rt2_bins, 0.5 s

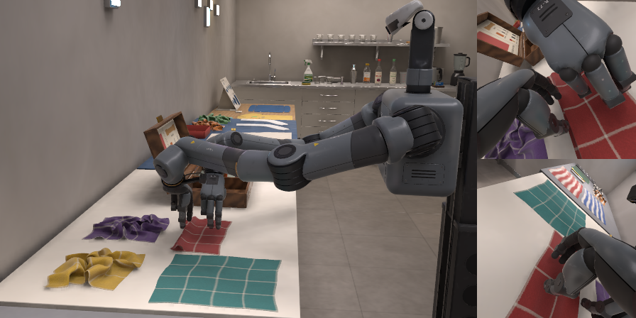R 586 -3 898, 1 0 -100, -6 100 0, 42, tips 17 17 123, 26 76 125, 6 76 125, -13 40 67. L 679 10 898, -1 -1 -100, -9 100 -1, 42, tips 17 -18 124, 26 -76 125, 6 -76 125, -13 -40 66. Base. Camera 294 1499 1415, 15 -97 -21, -99 -15 1

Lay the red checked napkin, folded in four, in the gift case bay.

0 128 130 126 128 128 130 144 128 128 128 128 128 128 128 128 128 128 128 128 128 126 126 128 128 126 144 128 128 128 128 128 128 128 128 128 128 128 128 128 128 128
